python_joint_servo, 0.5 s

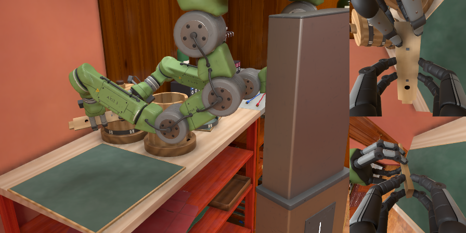R joints -32 -3 65 43 66 -80 111, 502 255 234, 12 82 -56, 55 -52 -65, 6, tips 19 -10 146, 18 12 147, -18 12 146, -18 -11 146. L joints 35 -21 65 76 78 -120 -4, 526 325 226, 57 -33 -75, -71 25 -66, 39, tips 19 26 146, 18 -28 146, -18 -28 146, -18 28 146. Torso joints 822. Base. Camera -606 755 643, 78 -53 -34, -57 -82 -5
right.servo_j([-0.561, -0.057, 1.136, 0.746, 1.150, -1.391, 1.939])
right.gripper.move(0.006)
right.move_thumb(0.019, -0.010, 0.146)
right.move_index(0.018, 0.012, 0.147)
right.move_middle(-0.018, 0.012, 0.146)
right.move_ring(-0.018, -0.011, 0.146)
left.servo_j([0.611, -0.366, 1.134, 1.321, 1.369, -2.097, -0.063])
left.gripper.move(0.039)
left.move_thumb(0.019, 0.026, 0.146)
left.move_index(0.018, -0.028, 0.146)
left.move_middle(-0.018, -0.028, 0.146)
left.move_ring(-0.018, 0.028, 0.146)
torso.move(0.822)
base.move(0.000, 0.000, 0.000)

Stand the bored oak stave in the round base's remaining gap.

right.servo_j([-0.561, -0.213, 1.288, 0.880, 1.009, -1.603, 1.873])
right.gripper.move(0.000)
right.move_thumb(0.018, 0.014, 0.132)
right.move_index(0.018, -0.025, 0.123)
right.move_middle(-0.018, -0.022, 0.124)
right.move_ring(-0.018, 0.023, 0.125)
left.servo_j([0.637, -0.390, 1.181, 1.329, 1.407, -2.155, -0.033])
left.gripper.move(0.044)
left.move_thumb(0.019, 0.029, 0.146)
left.move_index(0.018, -0.031, 0.147)
left.move_middle(-0.018, -0.031, 0.146)
left.move_ring(-0.018, 0.031, 0.146)
